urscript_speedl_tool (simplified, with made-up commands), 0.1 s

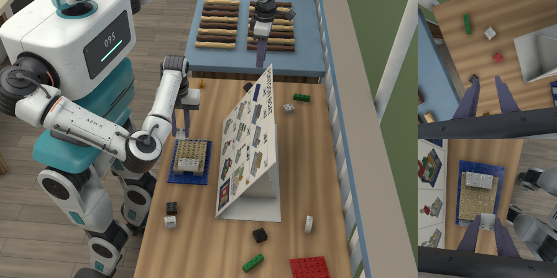R -102 969 993, 0 100 0, -100 0 9, 30. L 173 880 1260, 0 100 0, -26 0 -97, 34. Base. Camera 1067, -1 71 70, 100 1 0

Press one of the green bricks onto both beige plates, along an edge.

right: speedl(in_tool([0.000, 0.000, 0.000, 0.00, 0.00, 0.00]), a=5)
right: rq_move(255)
left: speedl(in_tool([0.000, 0.000, 0.000, 0.00, 0.00, 0.00]), a=5)
left: rq_move(186)
set_base([0.148, 0.000, 0.01])
